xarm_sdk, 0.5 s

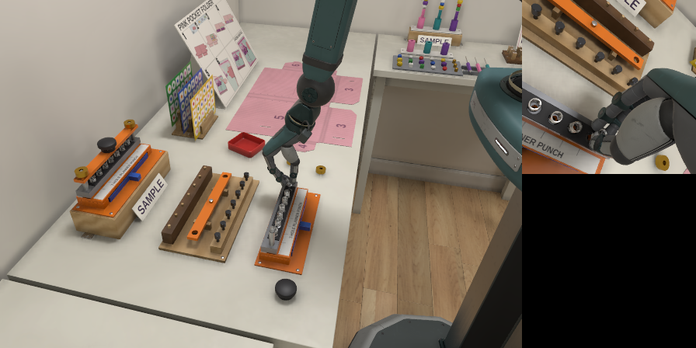R 467 -131 877, -29 11 -95, 89 -33 -31, 4, tips 16 35 124, 24 54 126, 6 55 125. Base. Camera 469 657 1486, 6 -79 -60, -100 -8 0
arm.set_servo_cartesian([467.2, -130.6, 877.1, -162.1, -0.1, 70.0])
arm.set_gripper_position(36)
arm.move_thumb(15.6, 35.1, 124.1)
arm.move_index(24.1, 53.7, 125.6)
arm.move_middle(6.3, 54.7, 125.1)
base.move(0.0, 0.0, 0.0)

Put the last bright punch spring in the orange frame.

arm.set_servo_cartesian([465.8, -129.7, 867.1, -162.1, 0.0, 70.1])
arm.set_gripper_position(0)
arm.move_thumb(16.4, 39.6, 123.0)
arm.move_index(23.3, 50.6, 124.5)
arm.move_middle(5.7, 51.9, 123.4)
